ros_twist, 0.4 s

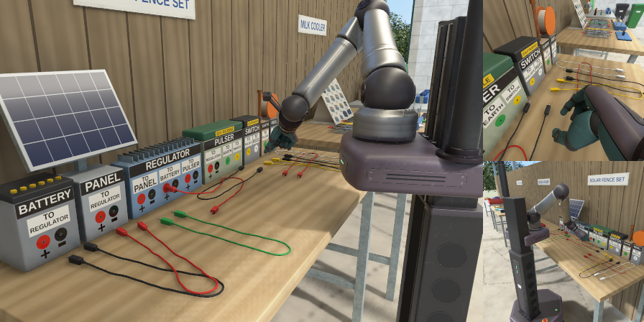R 366 -327 113, 55 -19 -81, -34 -94 -1, 15, tips 15 26 124, 15 68 125, 7 43 74, -10 41 66, -21 39 59. Base. Camera 225 922 425, 18 -94 -27, -98 -19 0

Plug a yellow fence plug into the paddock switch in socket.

twist: {linear: {x: -0.001, y: 0.000, z: 0.000}, angular: {x: 0.01, y: -0.01, z: 0.00}}
gripper: {position: 0.015}
thumb: {thumb_x: 0.000, thumb_y: 0.000, thumb_z: 0.000}
index: {index_x: 0.000, index_y: 0.000, index_z: 0.000}
middle: {middle_x: 0.000, middle_y: 0.000, middle_z: 0.000}
ring: {ring_x: 0.000, ring_y: 0.000, ring_z: 0.000}
little: {little_x: 0.000, little_y: 0.000, little_z: 0.000}
cmd_vel: {linear: {x: -0.075, y: -0.049}, angular: {z: -0.001}}
